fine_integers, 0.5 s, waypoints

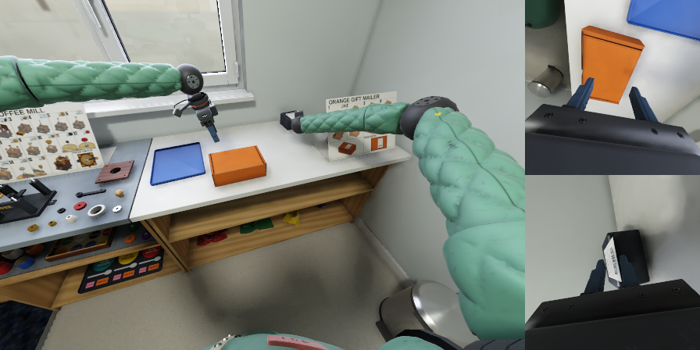R 1158 -286 865, 93 -20 -29, -32 -11 -94, 26. L 788 150 985, 5 -21 -98, 97 26 0, 64. Base. Camera 150 -4 1348, 73 -4 -68, -6 -100 0
115787,-28624,86462,-14584,15134,-12939,2633,78774,15024,98530,18072,23528,-1976,6400,0,0,0

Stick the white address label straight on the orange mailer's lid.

115906,-28535,86533,-14697,15114,-12832,33,78704,14942,98552,18070,23525,-1974,6400,-4,7,2
